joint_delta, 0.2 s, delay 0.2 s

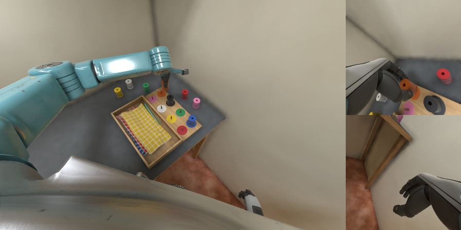R joints 33 55 -121 110 -42 -72 128, 201 -268 663, 10 0 -100, 100 0 10, 34, tips 15 22 125, 21 71 125, 4 71 126. L joints 69 32 -76 91 30 -82 81, 581 185 893, 0 0 -100, -93 -37 0, 27, tips 15 -23 124, 21 -64 126, 4 -65 125. Torso joints 325. Base. Camera 128 19 1366, 51 15 -85, 27 -96 0

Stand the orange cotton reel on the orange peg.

R500500500500500500500499t500500500i500500500m500500500 L485521503478496541482485t501489498i499508498m500503499 B500500500
